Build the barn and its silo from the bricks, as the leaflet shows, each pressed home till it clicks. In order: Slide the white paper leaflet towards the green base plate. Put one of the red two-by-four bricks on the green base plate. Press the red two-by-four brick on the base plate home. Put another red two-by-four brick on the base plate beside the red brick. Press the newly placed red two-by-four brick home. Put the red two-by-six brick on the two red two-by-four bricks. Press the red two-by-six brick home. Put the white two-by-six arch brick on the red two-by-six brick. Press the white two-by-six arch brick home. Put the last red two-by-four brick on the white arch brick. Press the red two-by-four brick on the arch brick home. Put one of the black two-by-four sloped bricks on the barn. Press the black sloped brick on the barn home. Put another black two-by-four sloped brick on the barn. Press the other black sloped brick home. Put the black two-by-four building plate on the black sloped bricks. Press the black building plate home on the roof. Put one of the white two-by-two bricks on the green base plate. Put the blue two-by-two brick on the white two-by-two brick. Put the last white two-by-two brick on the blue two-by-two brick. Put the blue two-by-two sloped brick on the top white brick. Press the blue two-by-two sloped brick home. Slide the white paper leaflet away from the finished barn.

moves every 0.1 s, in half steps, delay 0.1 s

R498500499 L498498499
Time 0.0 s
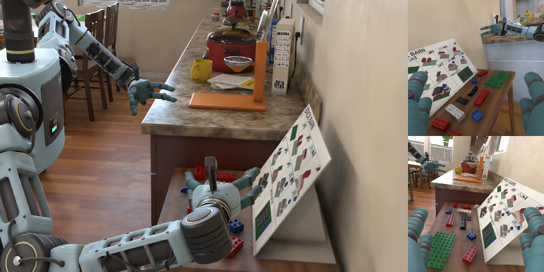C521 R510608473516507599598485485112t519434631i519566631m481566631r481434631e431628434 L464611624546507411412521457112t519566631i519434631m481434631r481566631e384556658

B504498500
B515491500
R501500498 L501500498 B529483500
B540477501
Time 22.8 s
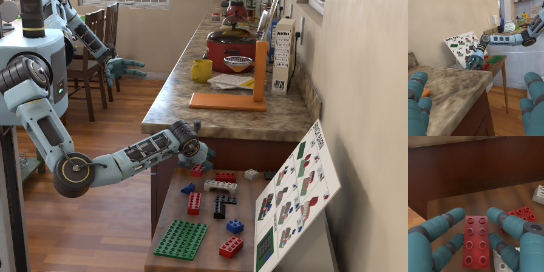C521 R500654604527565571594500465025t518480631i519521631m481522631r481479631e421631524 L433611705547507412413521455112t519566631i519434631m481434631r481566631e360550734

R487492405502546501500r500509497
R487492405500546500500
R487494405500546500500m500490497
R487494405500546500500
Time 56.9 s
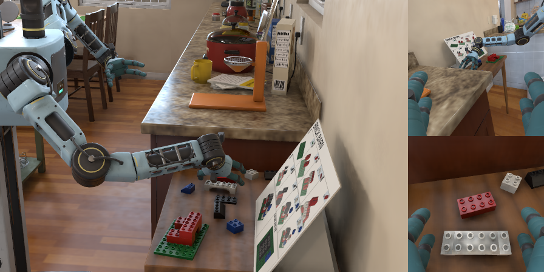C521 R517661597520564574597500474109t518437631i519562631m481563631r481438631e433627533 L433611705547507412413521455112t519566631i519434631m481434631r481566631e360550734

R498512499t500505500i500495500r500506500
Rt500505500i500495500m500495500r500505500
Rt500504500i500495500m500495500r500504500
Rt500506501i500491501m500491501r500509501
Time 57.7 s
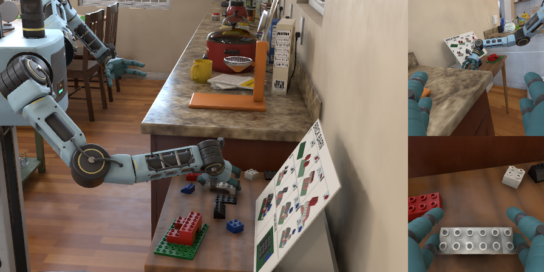C521 R517664597520564574597500474077t518452632i519546632m481555631r481446631e433627534 L433611705547507412413521455112t519566631i519434631m481434631r481566631e360550734

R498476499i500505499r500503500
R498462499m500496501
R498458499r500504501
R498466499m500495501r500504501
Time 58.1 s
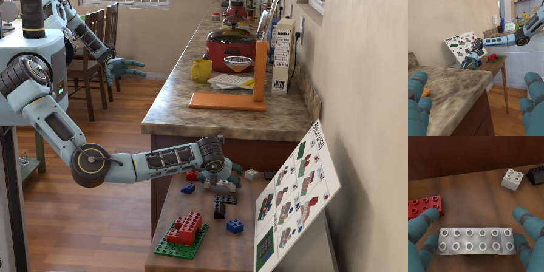C521 R517660597520564574597500474088t518448631i519552631m481555631r481445630e433626533 L433611705547507412413521455112t519566631i519434631m481434631r481566631e360550734

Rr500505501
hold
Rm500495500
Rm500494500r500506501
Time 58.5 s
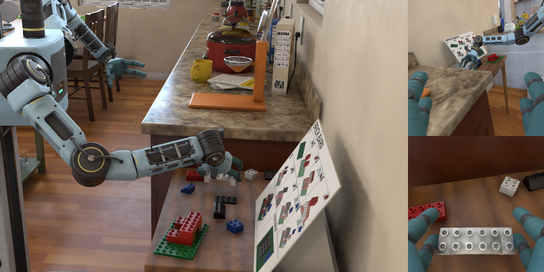C521 R517657597520564574597500474088t518448631i519552631m481554630r481445631e434626532 L433611705547507412413521455112t519566631i519434631m481434631r481566631e360550734

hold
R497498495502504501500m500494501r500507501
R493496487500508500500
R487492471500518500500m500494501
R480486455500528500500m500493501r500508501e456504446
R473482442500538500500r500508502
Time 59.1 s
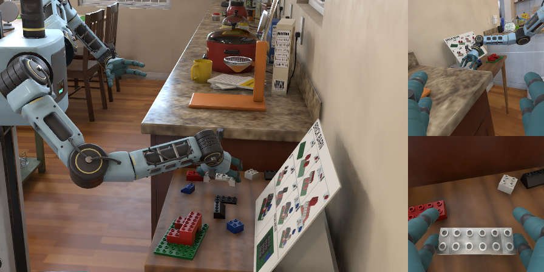C521 R516656594525565572595500468088t518448631i519552631m481554630r481446631e430627528 L433611705547507412413521455112t519566631i519434631m481434631r481566631e360550734

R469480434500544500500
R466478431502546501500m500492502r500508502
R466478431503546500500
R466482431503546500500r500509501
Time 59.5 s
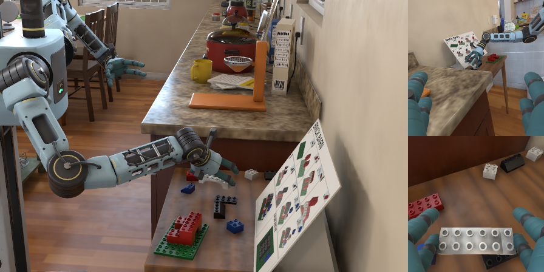C521 R512653583542565564584500445088t518448631i519552631m481554631r481446631e418626516 L433611705547507412413521455112t519566631i519434631m481434631r481566631e360550734

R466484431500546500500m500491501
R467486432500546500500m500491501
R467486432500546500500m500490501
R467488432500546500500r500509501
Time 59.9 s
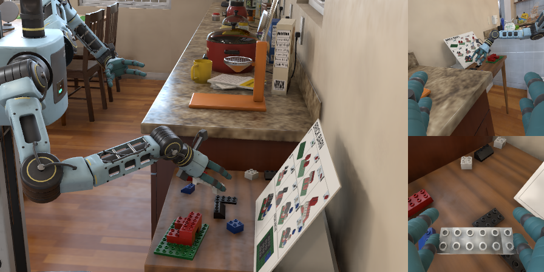C521 R507650572557564551566500425088t518448631i519552631m481554631r481446631e407624508 L433611705547507412413521455112t519566631i519434631m481434631r481566631e360550734

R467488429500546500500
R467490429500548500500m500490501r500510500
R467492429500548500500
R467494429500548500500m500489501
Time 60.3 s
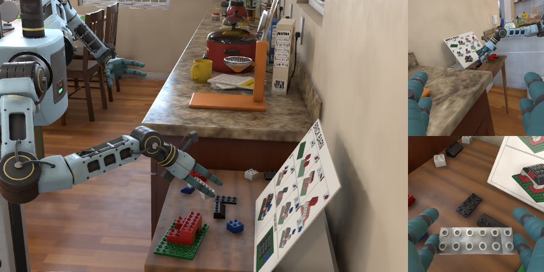C521 R502648560569564534544500410088t518448631i519552631m481554631r481446631e397622503 L433611705547507412413521455112t519566631i519434631m481434631r481566631e360550734

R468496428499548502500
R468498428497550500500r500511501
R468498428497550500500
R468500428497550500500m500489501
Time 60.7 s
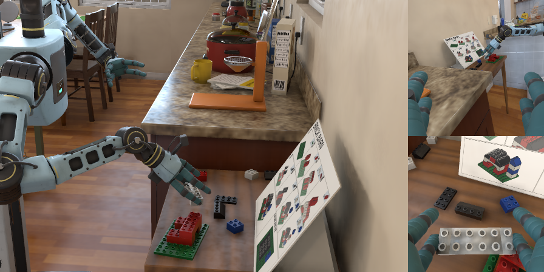C521 R497648548575564514519500402089t518448631i519552631m481553631r481446630e388624504 L433611705547507412413521455112t519566631i519434631m481434631r481566631e360550734

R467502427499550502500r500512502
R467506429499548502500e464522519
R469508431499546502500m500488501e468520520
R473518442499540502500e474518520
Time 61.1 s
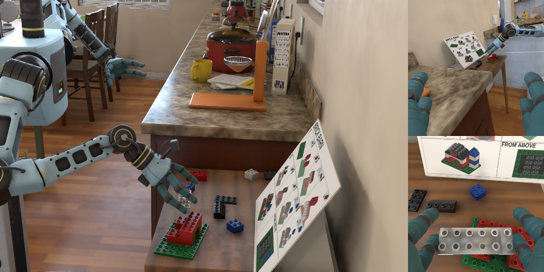C521 R492648536576565494492500400089t518448631i519552631m481553631r481446631e382627507 L433611705547507412413521455112t519566631i519434631m481434631r481566631e360550734

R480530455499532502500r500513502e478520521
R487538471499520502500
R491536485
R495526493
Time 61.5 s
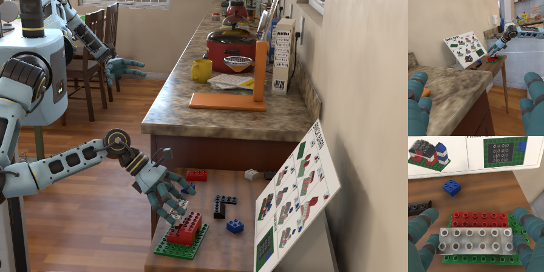C521 R489652529574565481475500403089t518448631i519552631m481553631r481446631e379630510 L433611705547507412413521455112t519566631i519434631m481434631r481566631e361550734

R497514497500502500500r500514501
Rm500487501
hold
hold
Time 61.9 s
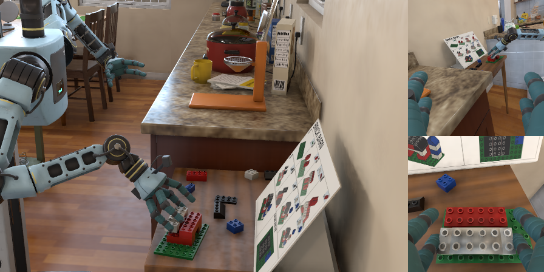C521 R488655529573565480474500403089t518448631i519552631m481554631r481447631e378630511 L433611705547507412413521455112t519566631i519434631m481434631r481566631e361550734

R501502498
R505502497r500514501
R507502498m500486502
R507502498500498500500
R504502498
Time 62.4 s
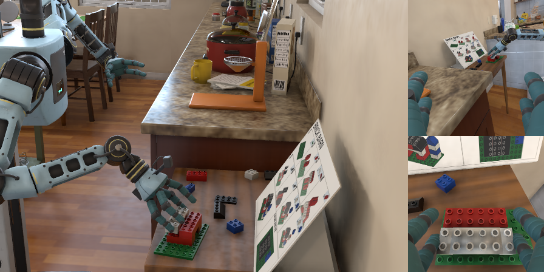C521 R489655529573565480474500403089t518448631i519552631m481554631r481447631e379630511 L433611705547507412413521455112t519566631i519434631m481434631r481566631e360550734

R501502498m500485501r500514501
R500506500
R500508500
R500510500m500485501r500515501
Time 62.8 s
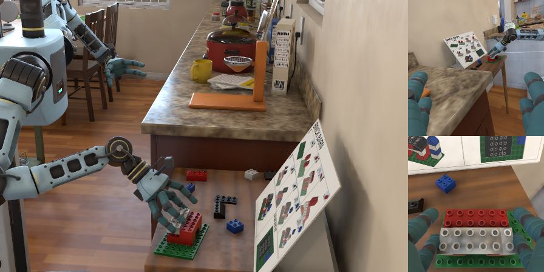C521 R490656529574565481475500403089t518448631i519552631m481554631r481447631e379631511 L433611705547507412413521455112t519566631i519434631m481434631r481566631e360550734

R500510497t500494500i500506500m500490503r500509503
Rt500490500i500510500m500496504r500503504
Rt500491500m500498504r500501504
Rm500499503r500501503
